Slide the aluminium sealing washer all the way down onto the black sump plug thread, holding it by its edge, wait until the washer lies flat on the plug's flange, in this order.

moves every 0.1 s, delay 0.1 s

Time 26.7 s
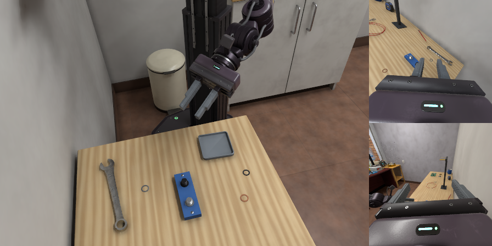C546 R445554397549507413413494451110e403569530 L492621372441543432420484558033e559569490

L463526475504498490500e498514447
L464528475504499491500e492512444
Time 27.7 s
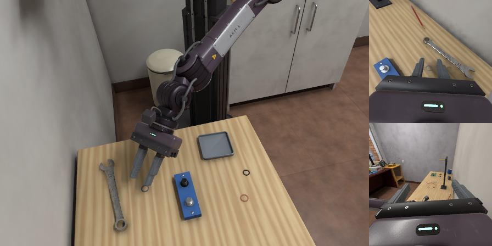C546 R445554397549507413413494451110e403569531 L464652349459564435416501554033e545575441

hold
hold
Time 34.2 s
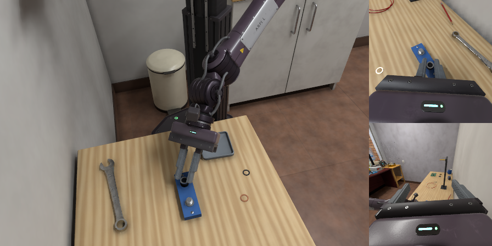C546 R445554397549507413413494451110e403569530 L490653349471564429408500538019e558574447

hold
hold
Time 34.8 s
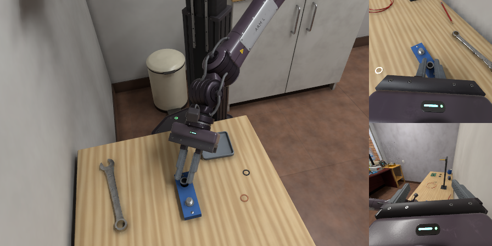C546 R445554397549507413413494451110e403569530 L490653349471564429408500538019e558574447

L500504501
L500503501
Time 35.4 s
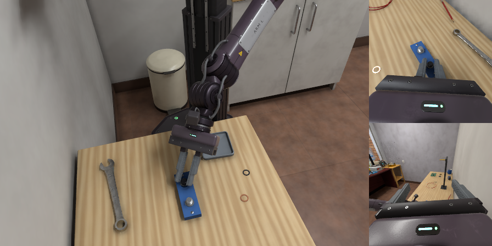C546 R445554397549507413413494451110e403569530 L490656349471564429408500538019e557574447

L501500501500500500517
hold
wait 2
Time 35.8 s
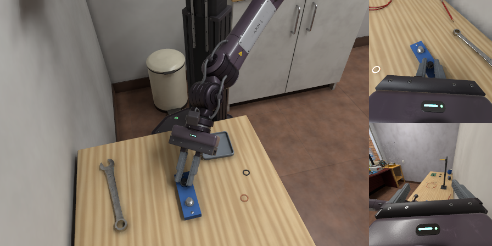C546 R445554397549507413413494451110e403569530 L490656349471564429408500538019e557574447

hold
hold
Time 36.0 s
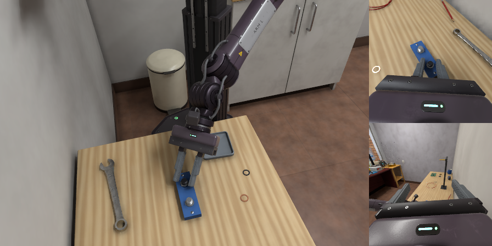C546 R445554397549507413413494451110e403569530 L490656349471564429408500538036e557574447

L500497501
L500490501
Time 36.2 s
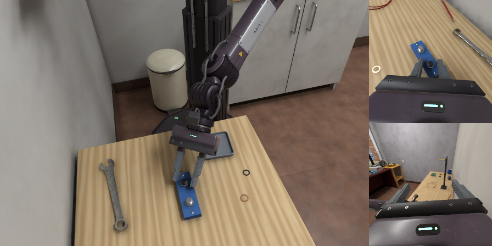C546 R445554397549507413413494451110e403569530 L490656349471564429408500538036e557574447

L500482502e506499504
L502471505e513497508
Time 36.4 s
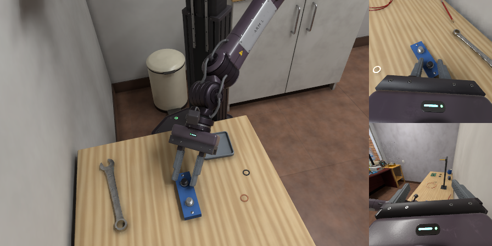C546 R445554397549507413413494451110e403569530 L490654349471564429408500538036e558574447

L505463509e521494510
L508461517e526491513
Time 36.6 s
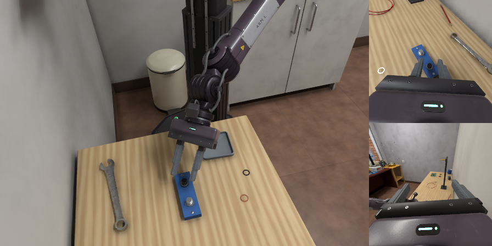C546 R445554397549507413413494451110e403569530 L490648350471564429408500538036e561573449

L510465523e526490515
L508474521
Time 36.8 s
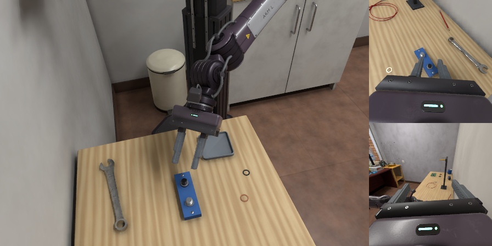C546 R445554397549507413413494451110e403569530 L492640353471564429408500538036e567571452

L505484514
L503492506
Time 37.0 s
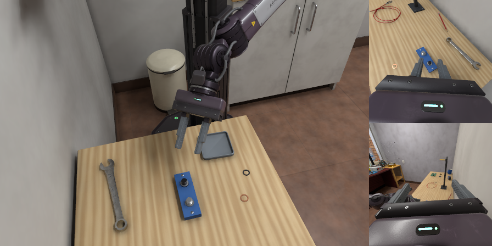C546 R445554397549507413413494451110e403569530 L493634358471564429408500538036e572569455

hold
hold
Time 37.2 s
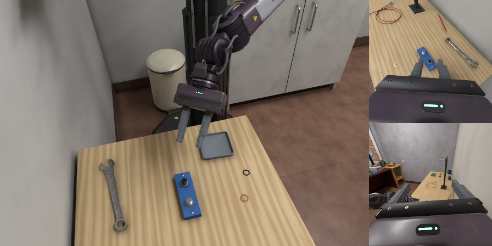C546 R445554397549507413413494451110e403569530 L494632360471564429408500538036e574568456

hold
L500499502
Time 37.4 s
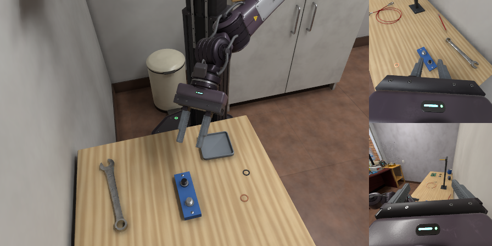C546 R445554397549507413413494451110e403569530 L494632359471564429408500538036e574568456

hold
L500499502
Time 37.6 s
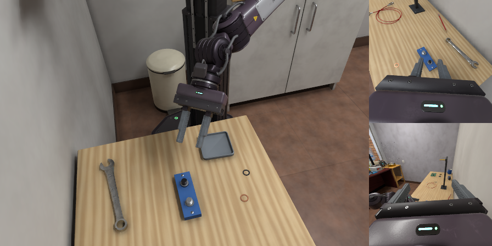C546 R445554397549507413413494451110e403569530 L494632360471564429408500538036e574568456

L500499502
R500500501
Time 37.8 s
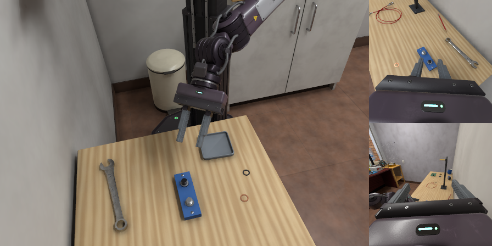C546 R445554397549507413413494451110e403569530 L494632360471564429408500538036e574568456

hold
hold
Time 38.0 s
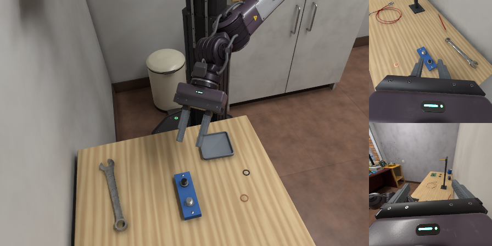C546 R445554397549507413413494451110e403569530 L494632360471564429408500538036e574568456

hold
hold
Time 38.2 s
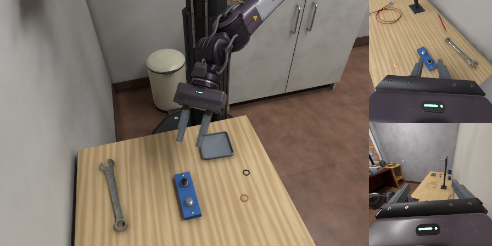C546 R445555397549507413413494451110e403569530 L494632360471564429408500538036e574568456

hold
hold
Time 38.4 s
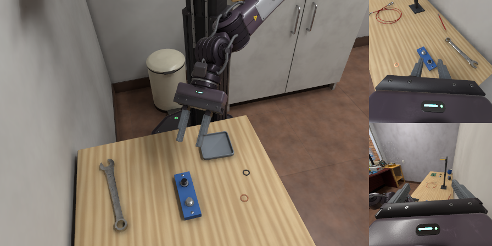C546 R445555397549507413413494451110e403569530 L494632360471564429408500538036e574568456

hold
hold
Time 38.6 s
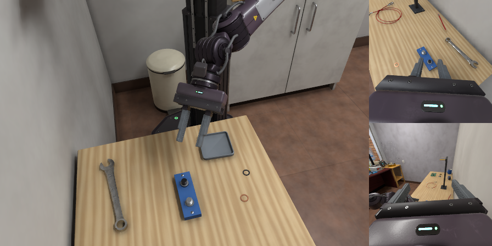C546 R445555397549507413413494451110e403569530 L494632360471564429408500538036e574568456

hold
hold
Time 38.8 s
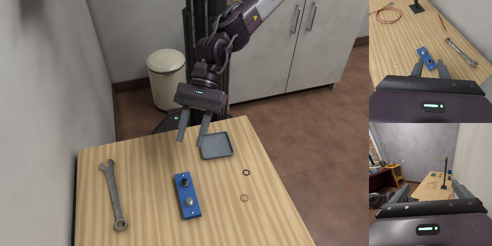C546 R445555397549507413413494451110e403569530 L494632360471564429408500538036e574568456

hold
hold
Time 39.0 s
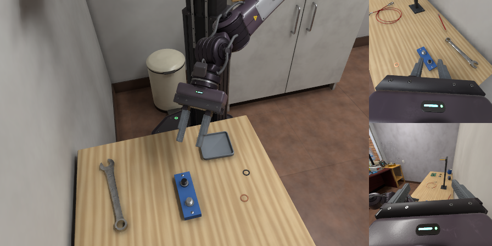C546 R445555397549507413413494451110e403569530 L494632360471564429408500538036e574568456

hold
hold
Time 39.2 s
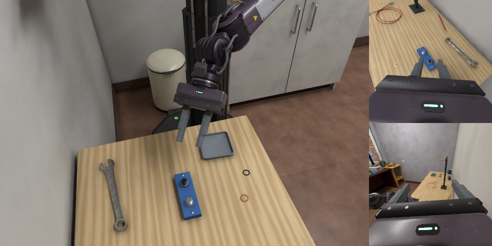C546 R445554397549507413413494451110e403569530 L494632360471564429408500538036e574568456

hold
hold
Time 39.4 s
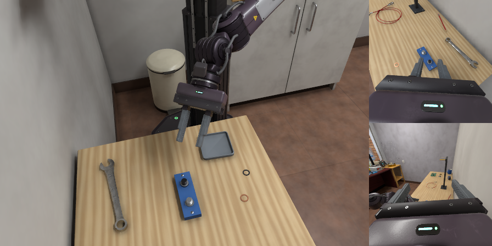C546 R445555397549507413413494451110e403569530 L494632360471564429408500538036e574568456

done
